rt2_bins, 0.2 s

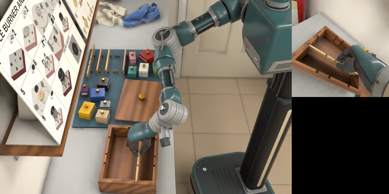R 537 174 65, 2 1 -100, 96 -26 2, 0, tips 15 39 124, 24 54 126, 5 55 125, -10 40 59, -19 37 58. Base. Camera 647 894 1043, -13 -70 -70, -98 19 0

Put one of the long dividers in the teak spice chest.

0 128 129 126 128 128 128 255 128 128 128 128 128 128 128 128 128 128 128 128 128 128 128 128 128 128
